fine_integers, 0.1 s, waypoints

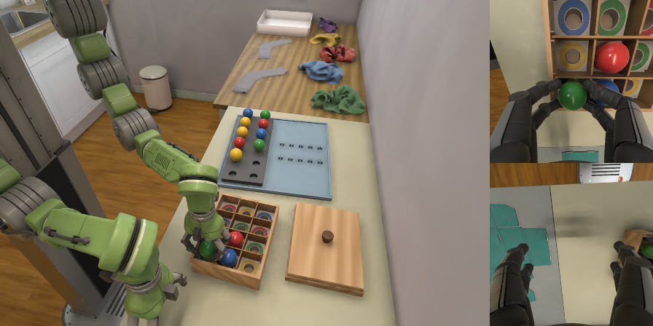R 459 -294 147, 0 0 -100, 0 100 0, 126, tips 18 -74 147, 18 74 147, -18 74 147, -18 -74 147. L 482 -89 76, -1 0 -100, 100 -6 -1, 32, tips 19 25 145, 18 -22 145, -18 -24 146, -18 25 146. Base. Camera 679 -494 784, -17 72 -67, 97 23 0
45903,-29429,14735,-4,-31402,-24,12610,1843,-7383,14668,1842,7364,14674,-1842,7364,14673,-1842,-7364,14674,48215,-8853,7627,-22848,-21490,74,3160,1896,2531,14535,1842,-2230,14518,-1842,-2449,14591,-1842,2535,14591,0,0,0

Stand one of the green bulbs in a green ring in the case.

45930,-29393,14735,-3,-31409,-10,12610,1843,-7381,14668,1842,7362,14675,-1842,7362,14674,-1842,-7362,14675,48232,-8864,7564,-22878,-21429,88,4441,1897,2937,14553,1842,-2979,14617,-1842,-2603,14610,-1842,2879,14605,0,4,-1
